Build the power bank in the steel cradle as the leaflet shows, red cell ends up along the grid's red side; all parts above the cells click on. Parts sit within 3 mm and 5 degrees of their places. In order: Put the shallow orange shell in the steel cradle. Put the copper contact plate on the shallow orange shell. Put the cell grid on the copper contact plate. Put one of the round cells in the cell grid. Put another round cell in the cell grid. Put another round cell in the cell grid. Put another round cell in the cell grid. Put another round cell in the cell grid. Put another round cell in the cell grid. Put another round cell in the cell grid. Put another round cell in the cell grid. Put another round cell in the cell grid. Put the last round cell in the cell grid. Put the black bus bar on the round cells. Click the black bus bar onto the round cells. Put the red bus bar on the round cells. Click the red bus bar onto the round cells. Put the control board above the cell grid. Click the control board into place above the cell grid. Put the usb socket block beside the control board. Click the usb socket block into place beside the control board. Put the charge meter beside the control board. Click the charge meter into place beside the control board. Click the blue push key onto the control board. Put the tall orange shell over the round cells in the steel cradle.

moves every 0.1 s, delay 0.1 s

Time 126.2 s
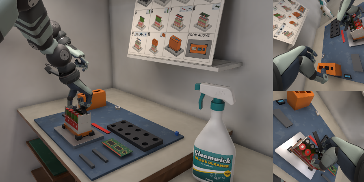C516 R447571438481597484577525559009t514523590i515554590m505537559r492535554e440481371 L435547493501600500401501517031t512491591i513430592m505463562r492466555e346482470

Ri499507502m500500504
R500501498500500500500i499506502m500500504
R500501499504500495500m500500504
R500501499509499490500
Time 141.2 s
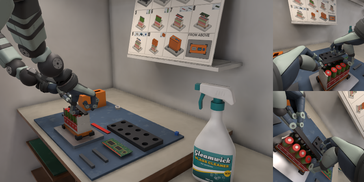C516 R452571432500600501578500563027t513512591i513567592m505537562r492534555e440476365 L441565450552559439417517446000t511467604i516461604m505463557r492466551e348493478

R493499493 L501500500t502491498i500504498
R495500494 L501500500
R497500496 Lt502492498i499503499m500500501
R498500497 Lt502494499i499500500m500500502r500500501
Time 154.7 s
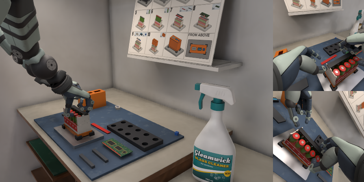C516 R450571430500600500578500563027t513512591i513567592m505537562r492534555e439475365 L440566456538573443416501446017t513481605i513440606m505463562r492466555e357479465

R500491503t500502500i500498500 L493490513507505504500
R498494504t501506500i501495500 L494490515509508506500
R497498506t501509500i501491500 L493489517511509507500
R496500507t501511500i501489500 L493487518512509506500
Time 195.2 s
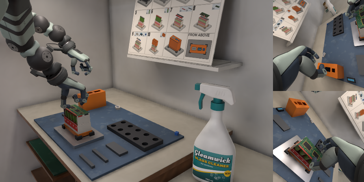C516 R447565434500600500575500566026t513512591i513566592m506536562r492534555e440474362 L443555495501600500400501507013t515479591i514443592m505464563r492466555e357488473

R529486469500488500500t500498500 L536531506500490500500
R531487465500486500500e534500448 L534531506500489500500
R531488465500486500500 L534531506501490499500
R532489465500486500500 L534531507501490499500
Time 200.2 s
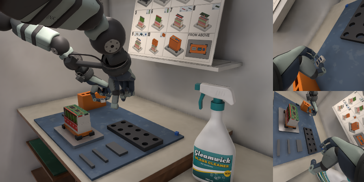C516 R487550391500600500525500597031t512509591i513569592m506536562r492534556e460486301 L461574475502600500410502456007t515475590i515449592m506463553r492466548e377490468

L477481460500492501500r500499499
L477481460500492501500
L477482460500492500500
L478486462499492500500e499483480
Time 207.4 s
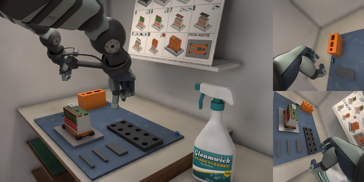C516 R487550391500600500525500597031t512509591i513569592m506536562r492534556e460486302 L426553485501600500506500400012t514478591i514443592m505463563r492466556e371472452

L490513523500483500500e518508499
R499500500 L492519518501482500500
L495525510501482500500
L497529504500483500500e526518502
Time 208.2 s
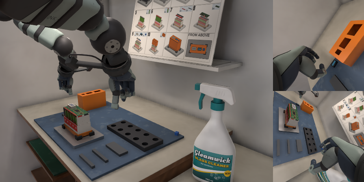C516 R487550391500600500525500597031t512509591i513569592m506536562r492534556e460486302 L423575494500600500556500417012t514478591i514443592m505463563r492466556e390487453

L498523500500486500500e518521501
L498516500500490500500e514513496
L499508500e508507496
hold
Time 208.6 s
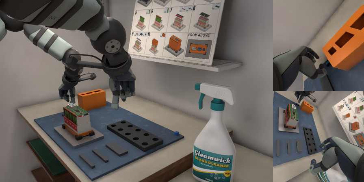C516 R487550391500600500525501597031t512509591i513569592m506536562r492534556e460486301 L423583494500600500569500427012t514478591i514443592m505463563r492466556e396493452

L499499499500500499500
hold
L498500500500500500500
hold
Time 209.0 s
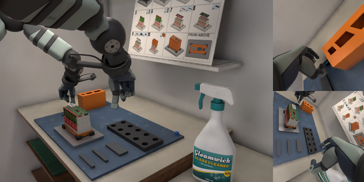C516 R487550391500600500525500597031t512509591i513569592m506536562r492534556e460486301 L423583494501600500569499427012t514478591i514443592m505463563r492466556e396492452

hold
L501504502
L503510504500499500500
L503513504
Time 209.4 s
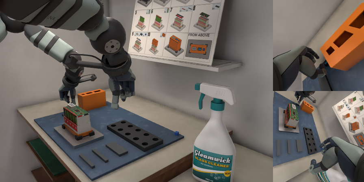C516 R487550391500600500525500597031t512509591i513569592m506536562r492534556e460486302 L424585494501600500569499428012t514478591i514443592m505463563r492466556e397495452

L502514503
L500512501
L499509500t500498500i500502500
L498506500t500495500i500505500
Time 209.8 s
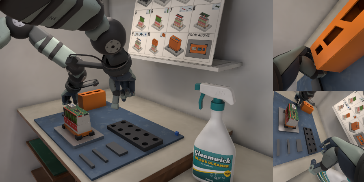C516 R487550391500600500525501597031t512509591i513569592m506536562r492534556e460486302 L425590495500600500569500428012t514478591i514443592m505463563r492466556e399498453

L498503500
Li501505500
L499500499i501505500
Lt500502499i500502499
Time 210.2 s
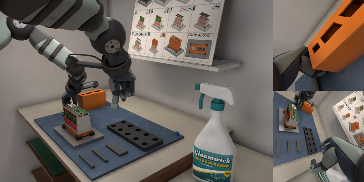C516 R487550391500600500525500597031t512509591i513569592m506536562r492534556e460486301 L425592495501600500569500428006t514474591i515447592m505463562r492466556e399499453

Lt500499498i500504497m500500498r500500498
L499499500t501495497i501506496m501500497
L499496500t501493497i501506497r500500497
L498492500t501492497i501507497m500500497
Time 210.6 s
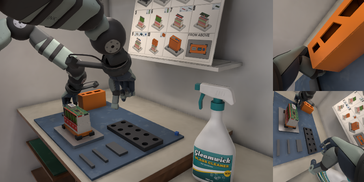C516 R487550391500600500525500597031t512509591i513569592m506536562r492534556e460486302 L425591495501600500569499428005t515474590i515449591m505463560r492466554e399499453

L498490500501502500500m500500497r500500498
L498489499501505500500r500500498
L499486499500508500500m500500497r500500498
L500482498500510500500r500500498
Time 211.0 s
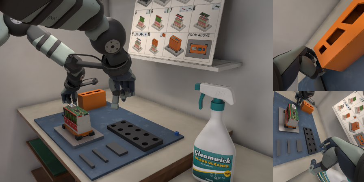C516 R487550391500600500525501597031t512509591i513569592m506536562r492534556e460486301 L425586495501600501564500423005t515474590i515449591m505463557r492466551e397494452

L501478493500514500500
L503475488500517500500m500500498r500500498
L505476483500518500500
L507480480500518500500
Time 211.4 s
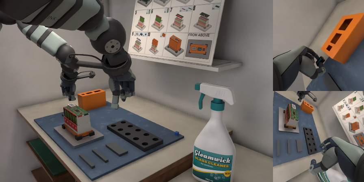C516 R487550391500600500525501597031t512509591i513569592m506536562r492534556e460486302 L426577491501600501546500411005t515474590i515449591m505463555r492466549e393487450

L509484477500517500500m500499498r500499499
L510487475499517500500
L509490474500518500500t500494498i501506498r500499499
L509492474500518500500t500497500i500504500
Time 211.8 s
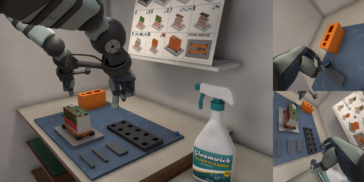C516 R487550391500600500525501597031t512509591i513569592m506536562r492534556e460486302 L431570479501600501517501401000t515467587i516456588m505462552r492465548e387477442

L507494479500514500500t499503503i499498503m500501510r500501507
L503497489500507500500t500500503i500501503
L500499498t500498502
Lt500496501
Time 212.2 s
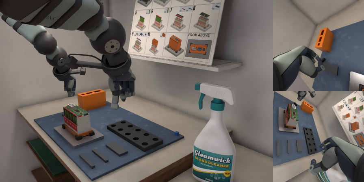C516 R487550390500600500525500597031t512509591i513569592m506536562r492534556e460486302 L433568473501600501504501400000t515468590i516456591m505464561r492466554e386474440

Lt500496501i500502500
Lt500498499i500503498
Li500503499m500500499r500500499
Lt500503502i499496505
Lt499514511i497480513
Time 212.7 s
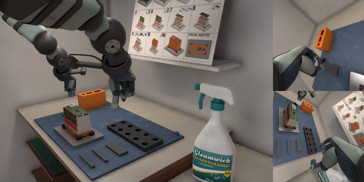C516 R487550391500600500525500597031t512509591i513569592m506536562r492534556e460486302 L433569473501600501504501400000t515466591i516457592m505463562r492466555e386474440

Lt497532515i496466513m500500501r500500501
Lt497538510i497461506
Lt500530503i500474500
Lt500518498
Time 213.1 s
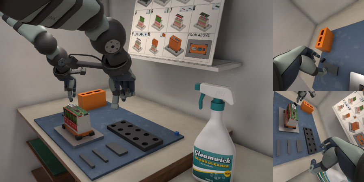C516 R487550391500600500525500597031t512509591i513569592m506536562r492534556e460486302 L433569473501600501504501400036t512492606i512425607m505464562r492466555e386474440

Li501495499
hold
hold
hold
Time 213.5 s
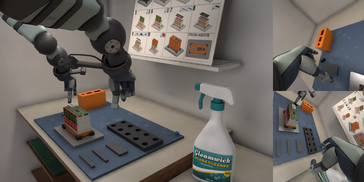C516 R487550391500600500525500597031t512509591i513569592m506536562r492534556e460486302 L433569473501600501504501400060t512510603i513413604m505464562r492466555e386474440

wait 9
L499495500500504500500t500493501i500503501
L499489500500509500500t500490501i500506501
L498483500500513500500t500487501i500509501
L498478500500516499500t500488500i500510500
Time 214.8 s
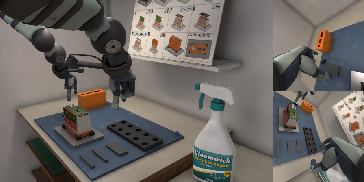C516 R487550391500600500525500597031t512509591i513569592m506536562r492534556e460486302 L433565473500600501495501400050t513503604i513418606m505464562r492466555e383473440

L497476501500517499500t500488500i500506499
L496477503500518500500t500488500
L495479506500518500500t500494500i500503499
L494480509500518500500t500495500i500507500
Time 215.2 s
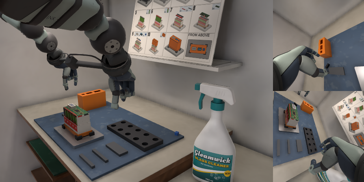C516 R487550391500600500525500597031t512509591i513569592m506536562r492534556e460486302 L432555474501600501468502405031t513489605i513427606m505464562r492466555e371467441

L491483512499518500500i500510500
L489487515499518500500i500504500
L488493518500518500500t500498500i500504500
L487498519500518500500i500503500
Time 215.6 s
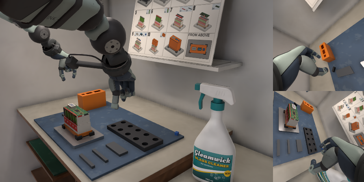C516 R487550391500600500525500597031t512509591i513569592m506536562r492534556e460486302 L428548481501600501441501419024t513486604i513434606m505464562r492466555e353466449

L488505517500518500500t500494499i500509499m500500499r500500499
L490511514500517500500t500499500i500502500m499500500r499500500
L493517510500517500500
L495520506500518500500i500497500m500500501r500500501
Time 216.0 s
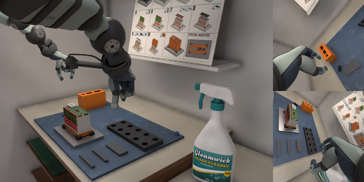C516 R487550391500600500525500597031t512509591i513569592m506536562r492534556e460486302 L425553488501600500422501438019t513483604i513439606m505464562r491466555e343472459

L497521503500518500500
L498522501500518500500
L499523500500518500500
L499522499500518500500
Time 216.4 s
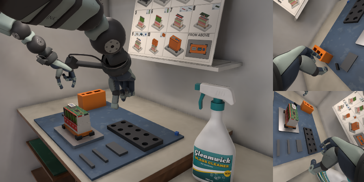C516 R487550391500600500525501597031t512509591i513569592m506536562r492534556e460486302 L424563489501600500408501462021t512484605i513437605m505464563r492466556e341479467

L499522499500518500500
L499522499500518500500e500519516
L499522499500517500500
L499521500500517500500
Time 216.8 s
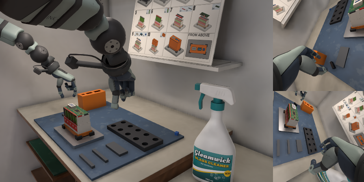C516 R487550391500600500525501597031t512509591i513569592m506536562r492534556e460486302 L424573489501600500401501488021t512484605i513437605m505464563r492466556e341487473

L499517500500514500500
L499512499500510499500
L499506499500505499500
hold
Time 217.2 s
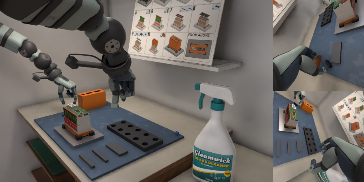C516 R487550391500600499525501597031t512509591i513569592m506536562r492534556e460486302 L424579490501600500400501504021t512484605i513437605m505464563r492466556e342491476

hold
hold
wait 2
L500499498
hold
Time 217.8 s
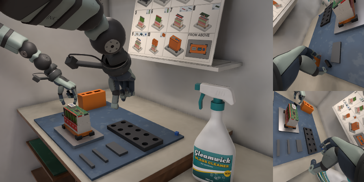C516 R487550391500600500525501597031t512509591i513569592m506536562r492534556e460486302 L424579490501600500400501504021t512484605i513437605m505464563r492466556e343491476

hold
hold
L500504499501500501500
L501510499
L501513499
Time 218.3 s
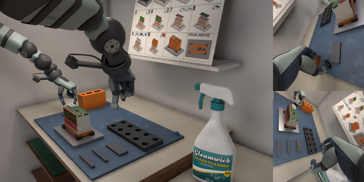C516 R487550391500600500525501597031t512509591i513569592m506536562r492534556e460486302 L424581489500600501400500504021t512484605i513437605m505464563r492466556e344491477

L500514499
L499512499
L499509499t500498500i500501500
L499506499t500494500i500505500
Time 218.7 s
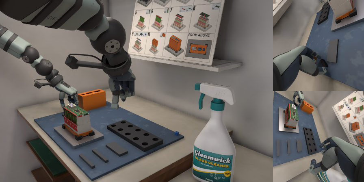C516 R487550391500600499525501597031t512509591i513569592m506536562r492534556e460486302 L425587489500600501400500504021t512484605i513437605m505464563r492466556e346494478

L499503499
Lt500495500i500505500
L499500499t500498500i500505500
Lt500496499i500505499m500500499r500500499
Lt501490497i501510497m500500497r500500498
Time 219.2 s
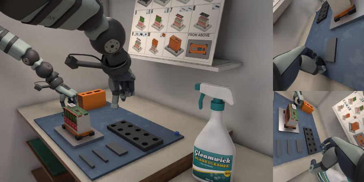C516 R487550391500600500525501597031t512509591i513569592m506536562r492534556e460486302 L425588489501600501400500504014t512479605i513442606m505464562r492466555e347494479

Lt502485496i502514496r500500497
Lt501486496i502513496m500500497
L499500500t501486496i502514496m500500497r500500498
Lr500500498
Lm500500497r500500498
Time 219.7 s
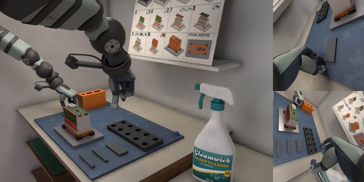C516 R487550391500600500525501597031t512509591i513569592m506536562r492534556e460486302 L425588489501600501400500504012t513478604i513443605m505463558r492466552e347495479

hold
Lm500500497r500500498
hold
L498498499
L498494499m500499498r500499498
L499488499501501500500
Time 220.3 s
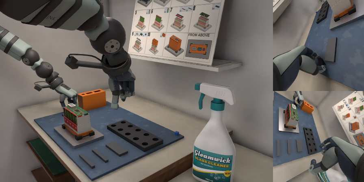C516 R487550391500600500525501597031t512509591i513569592m506536562r492534556e460486302 L424588489500600501400500504012t513478604i513443605m505463555r492466550e346494478

L500484498504503500500
L500479497508504500500
L500473497512506499500r500499499
L502471497515508499500
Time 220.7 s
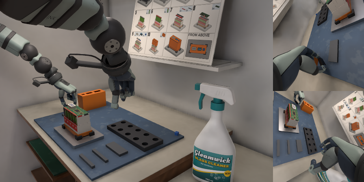C516 R487550391500600499525501597031t512509591i513569592m506536562r492534556e460486302 L424580489501600509400500509013t513478604i513443605m505462553r492465548e344487474

L506472496515508499500
L513479494515507498500
L521491491515507497500
L525502490514508497500
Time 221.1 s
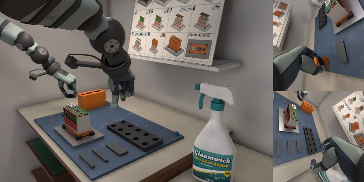C516 R487550391500600500525500597031t512509591i513569592m506536562r492534556e460486302 L429570487507595532402500520013t513478604i513443605m505462553r492464547e347481469

L526509491514508497500e528504502
L525513491514508496500
L523516491515508495500
L522517492515507495500
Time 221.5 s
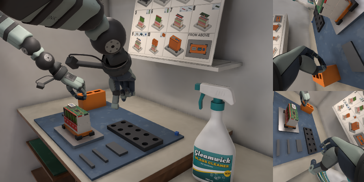C516 R487550391500600499525501597031t512509591i513569592m506536562r492534556e460486302 L440573484515587548405500531013t513478604i513443605m505462553r492464547e357482469

L521518492514507495500
L519517493512507495500
L514515495510506495500
L508513496508505496500
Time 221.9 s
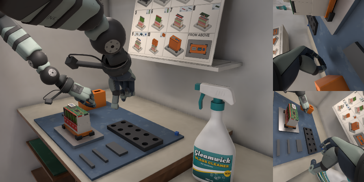C516 R487550391500600500525501597031t512509591i513569592m506536562r492534556e460486302 L451581481529572563409500542013t513478604i513443605m505462553r492464547e372490470

L504510498505503497500
L501506499503502498500
hold
L499500500
